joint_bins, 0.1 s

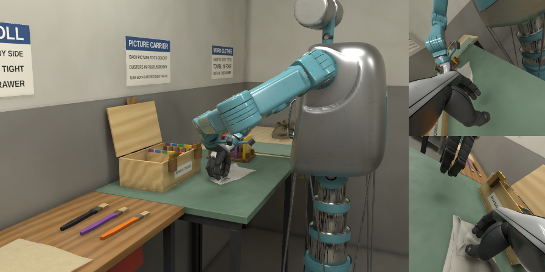R joints 64 22 -97 95 32 -47 48, 435 14 19, 0 0 -100, 71 71 0, 28, tips 15 25 124, 21 68 125, 4 68 126. L joints 56 60 -77 112 92 -51 -50, 359 183 77, 0 0 -100, 0 100 0, 41, tips 15 -18 124, 21 -75 125, 4 -74 126. Torso joints 369. Base. Camera -145 1436 465, 41 -89 -18, -91 -42 1

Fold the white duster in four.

128 128 128 128 128 128 128 49 128 130 128 128 126 128 128 126 128 128 128 128 128 128 128 128 109 128 128 128 128 128 128 128 128 128 128 128 128 128
